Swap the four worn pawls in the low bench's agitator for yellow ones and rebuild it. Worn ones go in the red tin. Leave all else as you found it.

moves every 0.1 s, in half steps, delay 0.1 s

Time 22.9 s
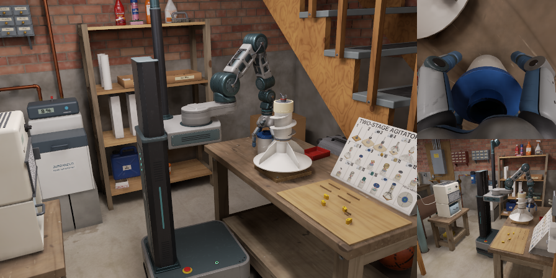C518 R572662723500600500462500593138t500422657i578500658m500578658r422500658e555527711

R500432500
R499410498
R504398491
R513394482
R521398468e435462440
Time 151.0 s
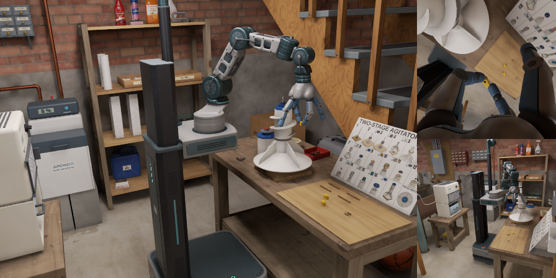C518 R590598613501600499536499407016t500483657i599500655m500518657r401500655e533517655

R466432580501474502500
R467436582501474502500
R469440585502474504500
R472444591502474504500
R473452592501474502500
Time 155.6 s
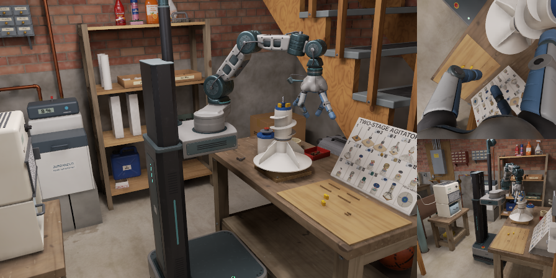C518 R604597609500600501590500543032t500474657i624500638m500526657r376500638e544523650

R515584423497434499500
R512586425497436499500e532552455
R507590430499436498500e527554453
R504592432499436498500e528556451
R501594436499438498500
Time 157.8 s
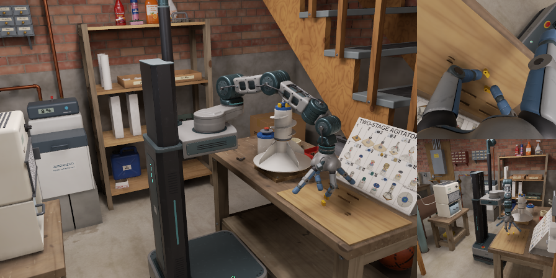C518 R605662567500600500475500597032t500474657i624500638m500526657r376500638e565563616

R503544501500506500500
R503546501
R502536499
R499522498t500505500m500494500
R500512500t500502500m500498499
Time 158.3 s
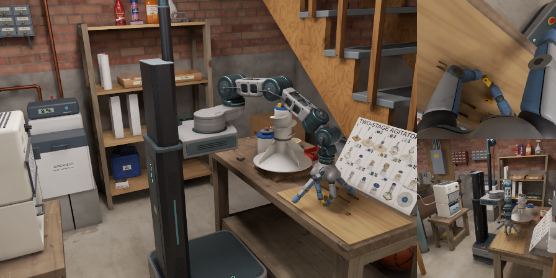C518 R606672567500600501477499597030t500475657i624500638m500525657r376500638e567568614

Rt500503499i499500501m500494498r501500501
Rt500504500i500500499m500496500r500500499
Rm500497501
Rt500503501i501500499m500498501r499500499
R500498500t500504500m500496500
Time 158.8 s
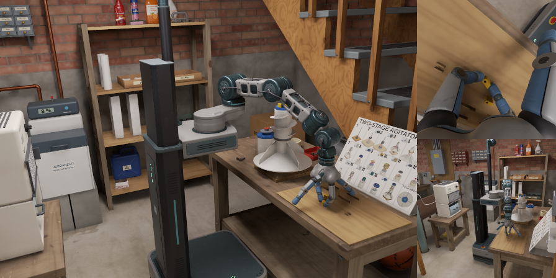C518 R606673567500600500477500597020t500480657i623500638m500520657r377500638e567569614

R500486500t500501499m500497498
R500472500t500504497i496500504m500492496r504500504
R500464500t500507496i493500506m500488494r507500506e491484509
R500466500m500490495
R500476500i493500505m500490495r507500505
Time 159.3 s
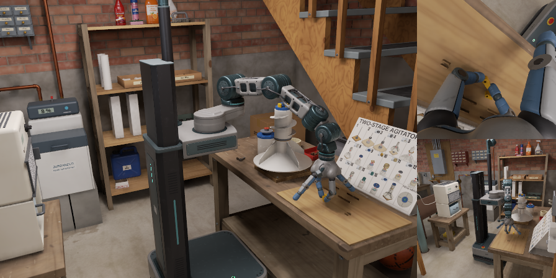C518 R606666567500600500477500597017t500482656i619500643m500518657r381500643e565565615

R501488502i493500505r507500505
R500496500i493500505r507500505
Ri493500505r507500505
Ri493500505r507500505
Ri493500504r507500504
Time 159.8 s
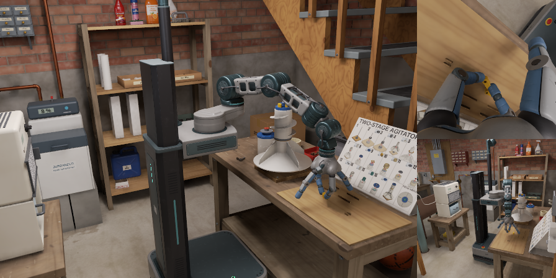C518 R606664567500600500477500597017t500482656i609500650m500518657r391500650e565564615

R499496503i493500504r507500504
R499482514i493500504r507500504
R499464528500496500500i493500503r507500503
R498442542500492500500
R497426554500490500500
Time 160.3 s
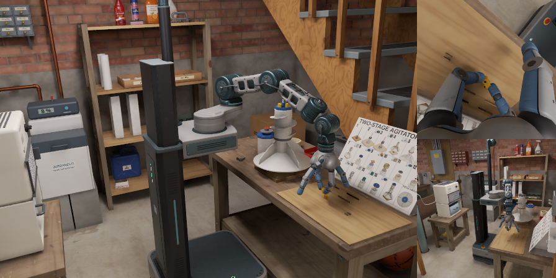C518 R605657572500600500475500597017t500482656i598500655m500518657r402500655e563558620

R496416564500488500500
R496414568501488502500e471444555
R496412568501488502500
R494414569501488502500
R494414569501488502500
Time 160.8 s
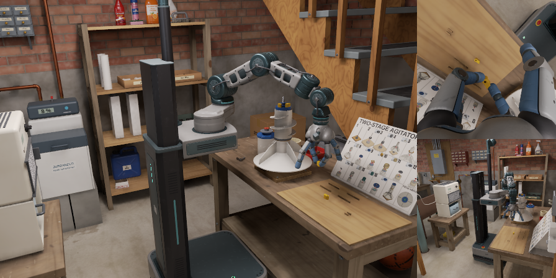C518 R604634590501600500464501593017t500482656i597500655m500518657r403500655e554542635

R494414569501486502500
R493414570501486502500
R491416571501488502500
R492416573501488502500e464464547
R492416573501486502500
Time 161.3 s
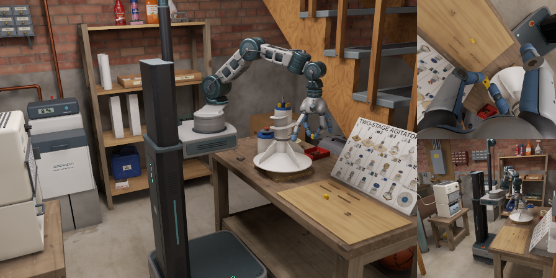C518 R602613607501600499454501589017t500482656i597500655m500518657r403500655e546530646

R490418574503486501500
R489420576503488501500
R486424578501488502500
R485424581501486502500
R483428582501486502500
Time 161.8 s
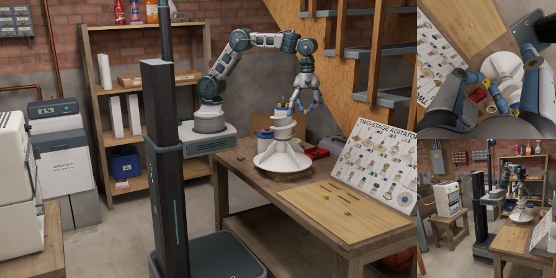C518 R599590630501600500443501582017t500482656i597500655m500518657r403500655e533519660

R480432584501486502500
R474440590501484502500
R467450591501484502500
R463472586501486502500
R461492578501488502500e450494521
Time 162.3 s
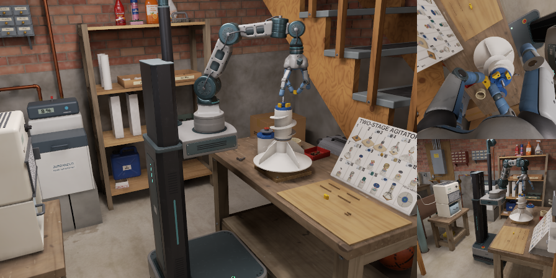C518 R591576653500600500432501573017t500482656i597500655m500518657r403500655e521513670

R469514556
R481526528501496502500
R496526509
R499516503
hold
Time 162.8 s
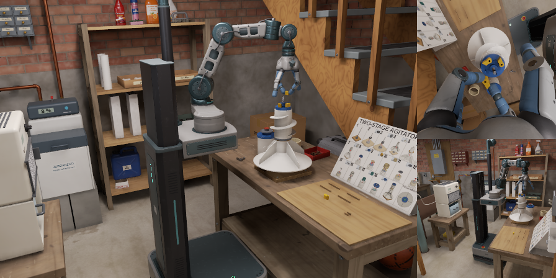C518 R586580661499600500429500571017t500482656i597500655m500518657r403500655e515513672

hold
R502500499
hold
hold
R500510500500494500500
R500522500500490500500
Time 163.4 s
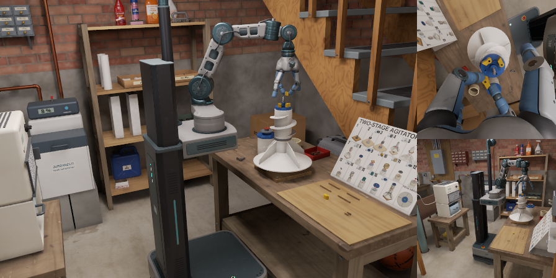C518 R586581661499600500429500571017t500482656i597500655m500518657r403500655e515513672

R500532500500488500500
R500538500500488500500
R498536501500492500500
R500526500
R500520500
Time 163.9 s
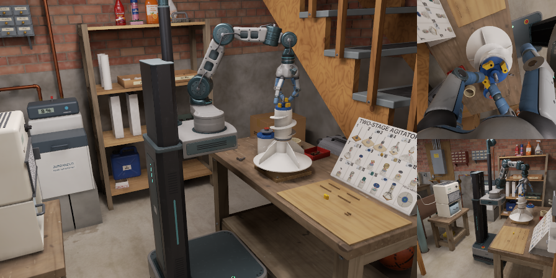C518 R586589661499600500423499564017t500482656i597500655m500518657r403500655e516514671

R500516500
hold
hold
hold
Rt500503499m500495498
R498500501t500501500m500501500
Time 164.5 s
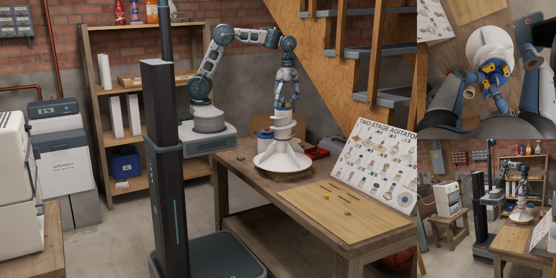C518 R586592661499600500423500564017t500482656i597500655m500518657r403500655e516514671

Rt500498500m500502500
R500498500t500496500m500504500
R500482500t500493500i508500496m500507500r492500496
R503464496500502500500t500494500i517500491r483500491
R518448483500516500500i516500491r484500491
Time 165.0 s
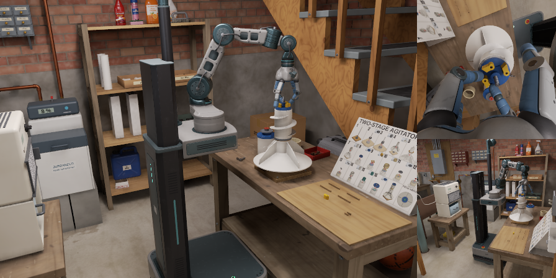C518 R586589661499600500423500564028t500476657i601500654m500524657r399500654e516514672

R538444466500534500500t500499501i514500490r486500490
R558466443500554500500i511500491r489500491
R570492428500570500500i509500493r491500493
R570512423500578500500i506500495r494500495e585530467
R563522423500580500500
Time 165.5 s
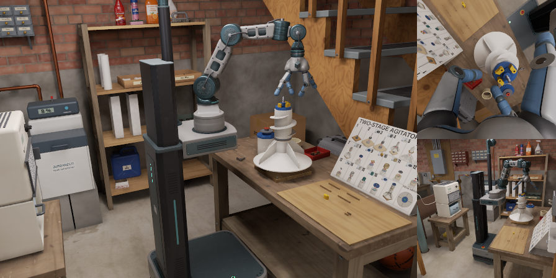C518 R599581648500600500459500591033t500474658i622500640m500526657r378500640e532517667

R552530424500580500500
R546538425499580498500
R540548428499580498500
R532552430499580498500
R523558430499582498500
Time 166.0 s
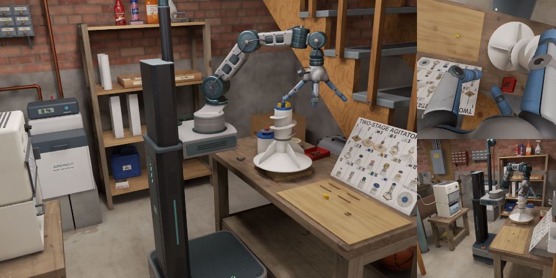C518 R612591629499600500532500595033t500474658i624500638m500526657r376500638e548525657

R519562430499582498500e529534461
R515568432499580498500
R512574434499580498500
R508578436499580498500
R502580437499580498500
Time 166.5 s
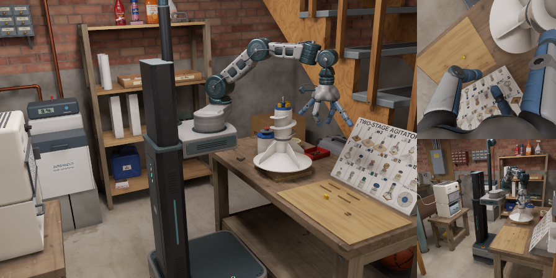C518 R617609610499600500589501546033t500474658i624500638m500526657r376500638e557534646

R498584437499580498500
R496588438499580498500
R493590440499578498500e516546459
R489588442499576498500e517552456
R487588443499576498500e514548458
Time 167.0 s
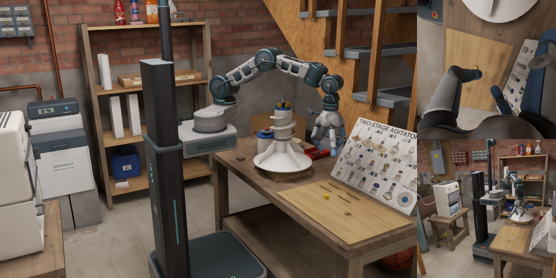C518 R616633594499600500596501473033t500474658i624500638m500526657r376500638e563545634

R488590445499572498500e514546458
R488588452500566500500e515548460
R487578459500556500500e512548464
R490562474499536498500
R495546487499518498500
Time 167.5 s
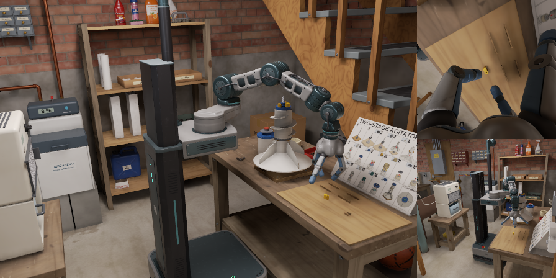C518 R612655581499600501564501423033t500474658i624500638m500526657r376500638e567558624

R498528496
R500514500
R500504500
hold
hold
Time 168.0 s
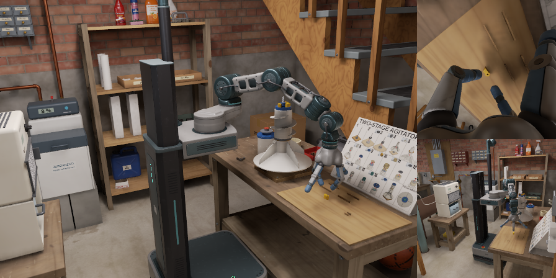C518 R612661580500600500561500420033t500474658i624500638m500526657r376500638e567560623

hold
hold
R501516502
R501532502
R502544499
R502546499
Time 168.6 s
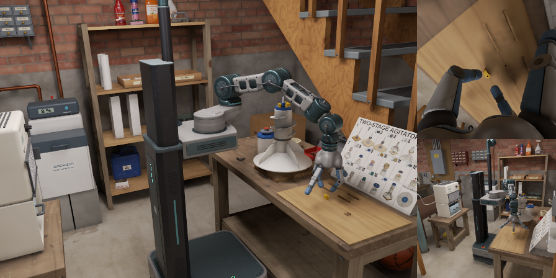C518 R612665580500600500561500420033t500474658i624500638m500526657r376500638e569563622

R500538500499502498500
R500522500t500506500m500495501
R500510500m500489501
Rt500506500m500490500
R500502500t500506500
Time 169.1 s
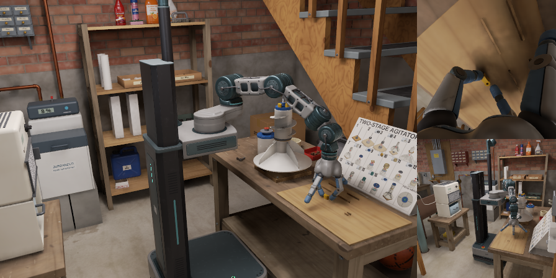C518 R613673580500600500560500420022t500479658i624500638m500520658r376500638e569566621

Rt500504499m500496498
Rt500506497i498500502m500492496r502500502
R500498500t500508495i494500506m500487493r506500506
R500486500i493500506r507500506
R500470500t500508496i492500506m500486493r508500506
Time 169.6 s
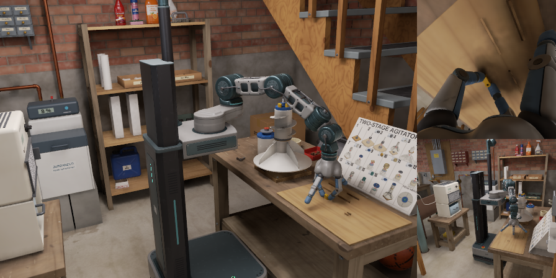C518 R613672580500600500560500420016t500482657i620500642m500518658r380500642e569566621

R500464500i493500506m500487494r507500506e492484507
R500468500t500508497i493500505r507500505
R500478500i493500505r507500505
R500486500
Ri495500503r505500503
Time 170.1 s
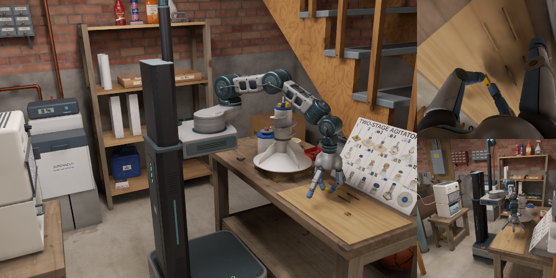C518 R613665580501600500560500420016t500482657i610500650m500517658r390500650e568562623

hold
R500500500i497500502r503500502
Ri496500502r504500502
R501496502500498500500
R500482513500492500500
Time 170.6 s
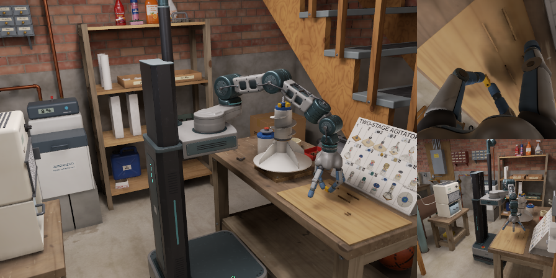C518 R613664580500600500560500420016t500482657i603500653m500517658r397500653e568561623

R502464529500486500500i497500501r503500501
R503438546500476500500
R503422560501468502500i496500502r504500502
R501414565499464503500
R499410569501464502500e468446554
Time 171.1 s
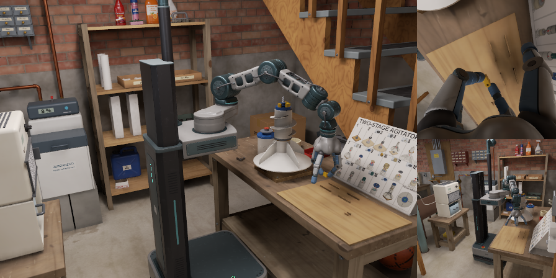C518 R613647593500600500577500437016t500482657i599500655m500517658r401500655e563549633

R500410571501462502500
R500410571500462500500
R497412570501462502500
R494410569501460502500
R494412569501460502500
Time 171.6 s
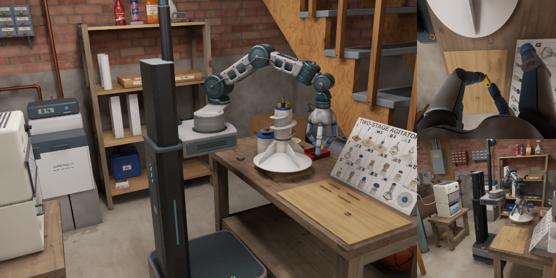C518 R612623611501600500595499468016t500482657i598500656m500517658r402500656e554535647

R493416570501462502500e465466544
R492418568501462502500
R489420568501460502500
R485422565501460502500
R484426566501462502500
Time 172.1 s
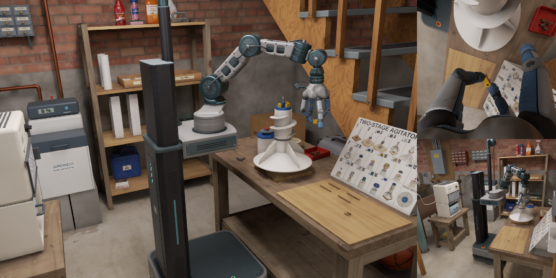C518 R609601630500600500600500504016t500482657i598500656m500517658r402500656e544525658

R480430563500462500500
R477432563500460500500
R472436561501460502500
R468442558501462502500
R463448557501462502500
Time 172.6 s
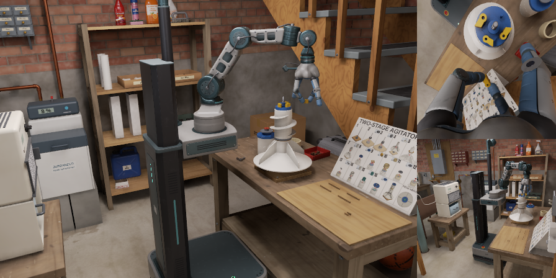C518 R602584646501600500592500540016t500482657i598500656m500517658r402500656e533517667

R456454553501462502500
R447464549501462502500
R440474544500462500500
R427486538500462500500
R423500530499466503500
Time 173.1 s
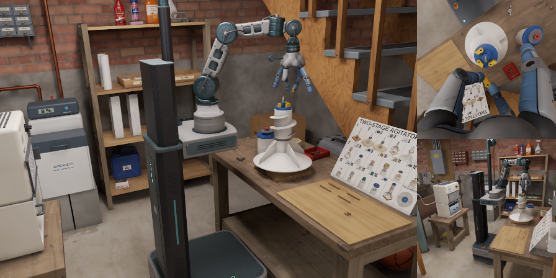C518 R587575659501600500572499570016t500482657i598500656m500517658r402500656e515512672

R442518518499478503500
R466530509501488502500e466502496
R486526503
R496514500
R503506501
